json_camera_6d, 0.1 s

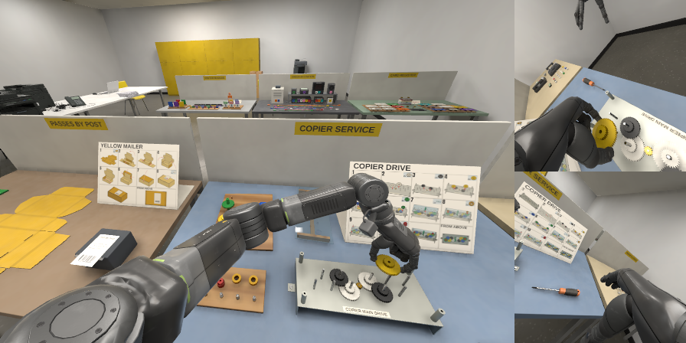R 577 334 168, 26 59 77, 51 -76 40, 96, tips 15 -12 123, 21 106 124, 4 106 125, -13 107 122, -28 104 102. L 347 242 500, 2 85 52, -86 -25 44, 32, tips 15 -14 124, 15 -77 125, 6 -45 63, -10 -42 56, -22 -42 51. Base. Head 38 30. Camera 608, -3 -85 -52
{"right": {"position": [0.577, 0.334, 0.168], "rotation": [-0.817, -0.285, 0.501, 0.512, -0.758, 0.404], "gripper": 0.096, "thumb": [0.015, -0.012, 0.123], "index": [0.021, 0.106, 0.124], "middle": [0.004, 0.106, 0.125], "ring": [-0.013, 0.107, 0.122], "little": [-0.028, 0.104, 0.102]}, "left": {"position": [0.347, 0.242, 0.500], "rotation": [-0.511, 0.458, -0.727, -0.859, -0.254, 0.444], "gripper": 0.032, "thumb": [0.015, -0.014, 0.124], "index": [0.015, -0.077, 0.125], "middle": [0.006, -0.045, 0.063], "ring": [-0.010, -0.042, 0.056], "little": [-0.022, -0.042, 0.051]}, "base": [0.000, 0.000, 0.000], "head": [0.663, 0.522]}

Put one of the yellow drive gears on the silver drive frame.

{"right": {"position": [0.576, 0.334, 0.168], "rotation": [-0.818, -0.284, 0.501, 0.511, -0.759, 0.404], "gripper": 0.096, "thumb": [0.015, -0.012, 0.123], "index": [0.021, 0.106, 0.124], "middle": [0.004, 0.106, 0.125], "ring": [-0.013, 0.107, 0.122], "little": [-0.028, 0.104, 0.102]}, "left": {"position": [0.359, 0.249, 0.494], "rotation": [-0.540, 0.453, -0.709, -0.841, -0.265, 0.471], "gripper": 0.017, "thumb": [0.016, -0.031, 0.122], "index": [0.017, -0.061, 0.122], "middle": [0.006, -0.045, 0.063], "ring": [-0.010, -0.042, 0.056], "little": [-0.021, -0.041, 0.051]}, "base": [0.000, 0.000, 0.000], "head": [0.662, 0.523]}
